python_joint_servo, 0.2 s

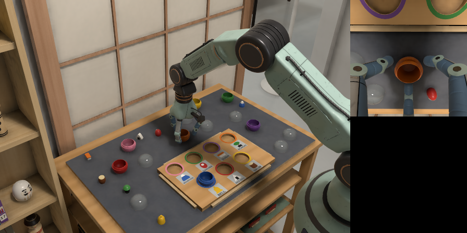R joints 82 46 84 15 49 -63, 46 -582 39, 0 0 -100, 87 -49 0, 62, tips 0 -39 147, 34 19 147, -34 19 147. Torso joints 160. Base. Camera 727 209 861, -51 -63 -58, -78 63 0
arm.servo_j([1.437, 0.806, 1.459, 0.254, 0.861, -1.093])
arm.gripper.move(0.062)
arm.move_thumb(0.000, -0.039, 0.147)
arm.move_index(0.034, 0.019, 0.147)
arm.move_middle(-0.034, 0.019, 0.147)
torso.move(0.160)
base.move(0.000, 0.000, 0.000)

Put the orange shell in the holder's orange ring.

arm.gripper.move(0.052)
arm.move_thumb(0.000, -0.034, 0.147)
arm.move_index(0.029, 0.016, 0.147)
arm.move_middle(-0.030, 0.017, 0.147)
